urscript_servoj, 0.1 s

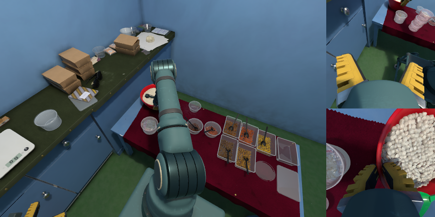R joints 50 61 -16 78 60 18 42, 422 -644 95, 34 -8 -94, 41 -88 22, 8. L joints 48 56 32 125 41 12 34, 441 99 247, 17 -79 -59, -97 -23 2, 87. Torso joints 25. Camera 46 -67 916, 30 -55 -78, -88 -47 0
servoj([0.8746, 1.0616, -0.2734, 1.3678, 1.0486, 0.3225, 0.7256]) # right
rq_move(232) # right
servoj([0.8358, 0.9798, 0.5546, 2.1864, 0.7077, 0.2145, 0.5918]) # left
rq_move(1) # left
set_torso([0.025])

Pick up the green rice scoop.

servoj([0.8220, 1.0624, -0.2890, 1.3970, 1.1193, 0.2504, 0.8537]) # right
rq_move(250) # right
servoj([0.8354, 0.9796, 0.5540, 2.1858, 0.7076, 0.2155, 0.5921]) # left
